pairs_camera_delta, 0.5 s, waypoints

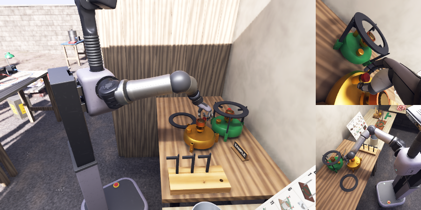R 278 79 1036, -2 88 48, 97 13 -19, 32, tips 12 17 105, 20 61 105, 5 62 105, -8 34 54. Base. Camera 697, -1 -88 -48

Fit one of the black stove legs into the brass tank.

position x=-22 y=-30 z=-56 rotation rx=+0.2 ry=+23.6 rz=+12.8 grip=-1 thumb thumb_x=+0 thumb_y=+0 thumb_z=+0 index index_x=+0 index_y=+0 index_z=+0 middle middle_x=+0 middle_y=-1 middle_z=+0 ring ring_x=+0 ring_y=+0 ring_z=+0 | base forward=+0 left=+0 turn_left=+0.0
